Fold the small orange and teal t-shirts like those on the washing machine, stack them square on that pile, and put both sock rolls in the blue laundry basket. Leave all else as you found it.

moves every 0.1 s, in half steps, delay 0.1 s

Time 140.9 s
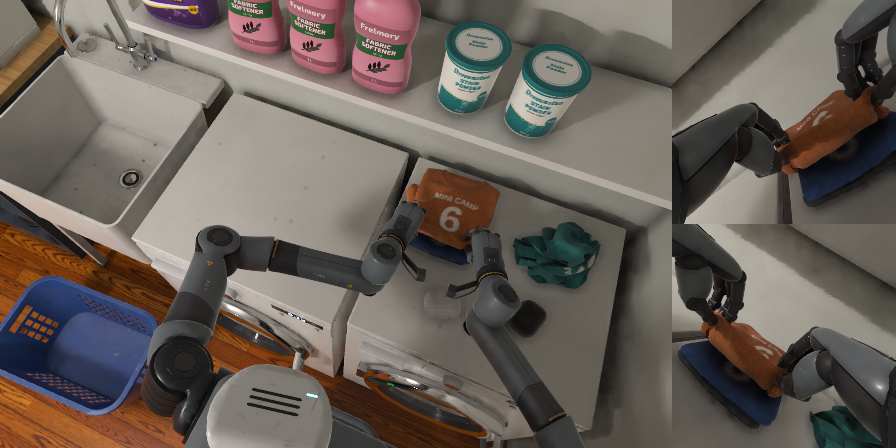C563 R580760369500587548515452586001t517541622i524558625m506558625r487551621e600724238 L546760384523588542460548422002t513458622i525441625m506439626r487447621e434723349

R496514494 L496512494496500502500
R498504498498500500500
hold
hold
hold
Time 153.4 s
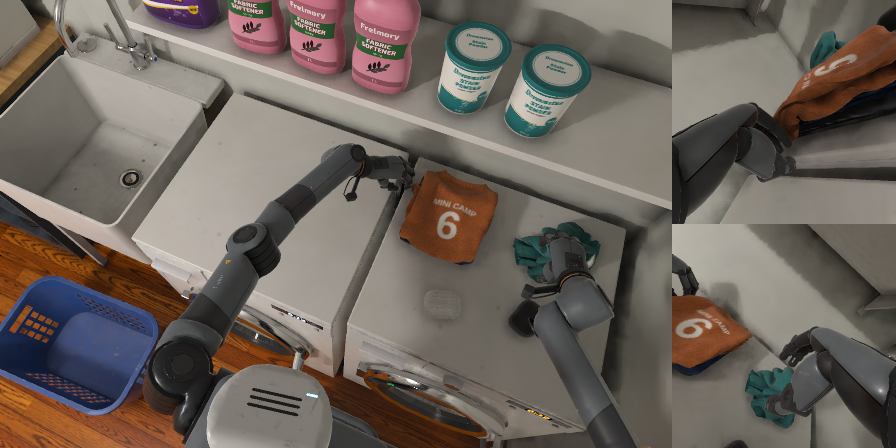C563 R612734348507597525526474593059t516509624i527585624m506585624r484585621e602686223 L543776421540591506409540487015t517468624i525438624m506438624r486438621e456717347

L516496496
L512492498
L512488496
L512486496
L512486496
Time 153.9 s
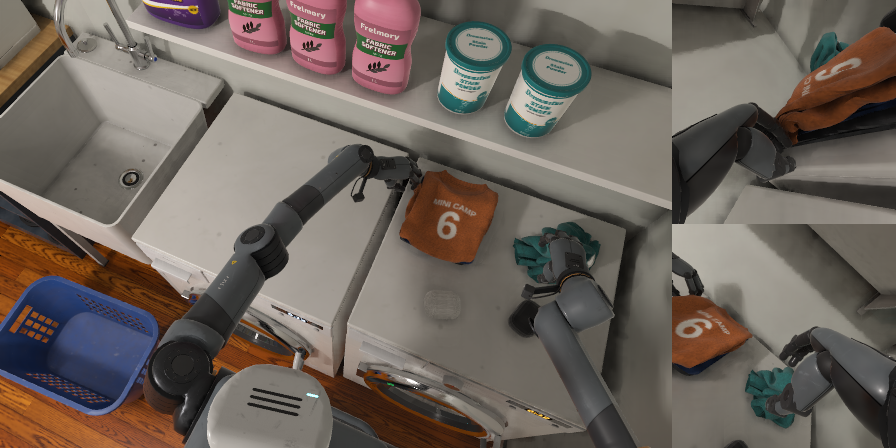C563 R612734348507597525526474593059t516509624i527585624m506585624r484585621e602686223 L546775420540592506409540487014t517469624i525438624m506438624r486438621e458716346

L512488496
L514490496i500499501
L516492494
L516492494
L512494496
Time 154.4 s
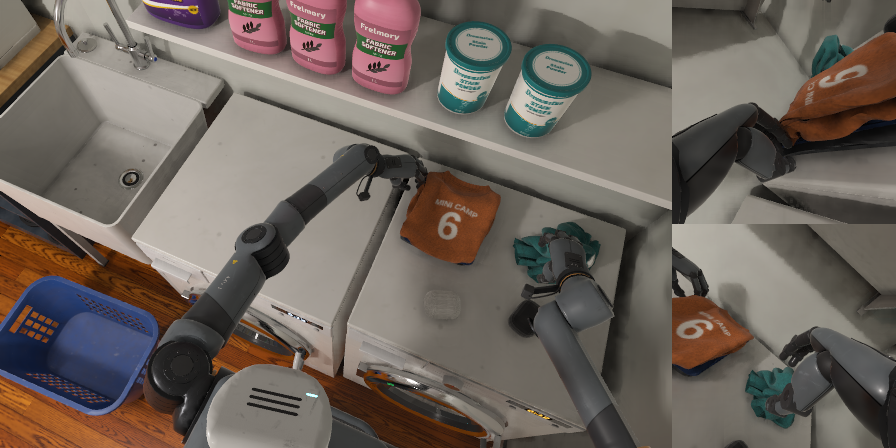C563 R612734348507597525526474593059t516509624i527585624m506585624r484585621e602686223 L550772419540592506409540487014t517469624i525438625m506438624r486438621e459714346

L510496498
hold
L502500498
hold
hold
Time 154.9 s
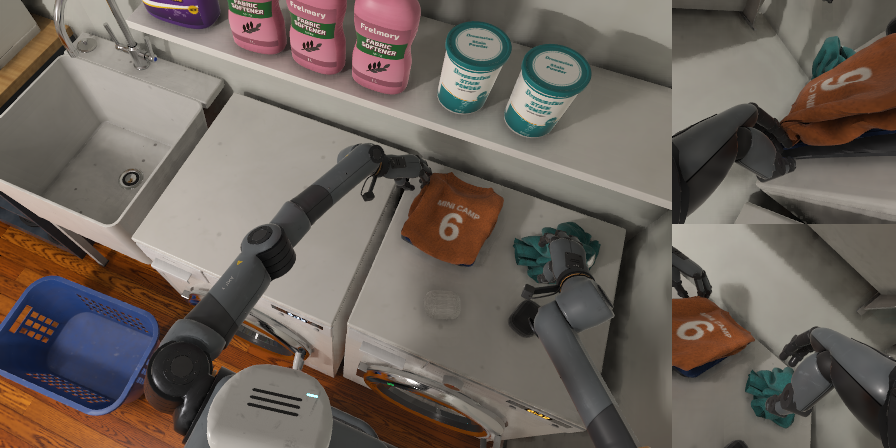C563 R612734348507597525526474593059t516509624i527585624m506585624r484585621e602686223 L552771418540592506409540487015t517469624i525438625m506438624r486438621e462713345

Li500498500
L496498502
L488498506
L478496508
L466492506i500501500e440506522
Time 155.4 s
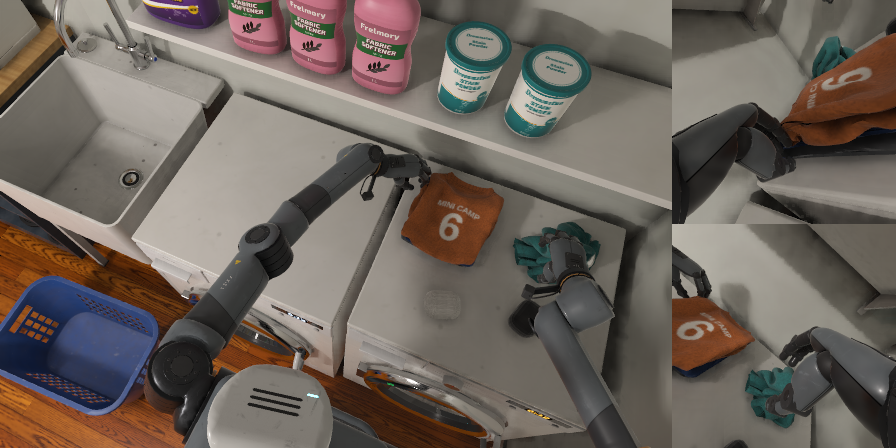C563 R612734348507597525526474593059t516509624i527585624m506585624r484585621e602686223 L551771419540592506409540487015t517469624i525437625m506438624r486438621e461714346

L458490506t500501500i500501500m500499500r500499500e430502522
L458488502500498500500e428500520
L460484496500496500500t500503500i500498500m500497500r500497500
L460478490498494502500
L460476482498492504500t500504500i500496500m500497500r500496500
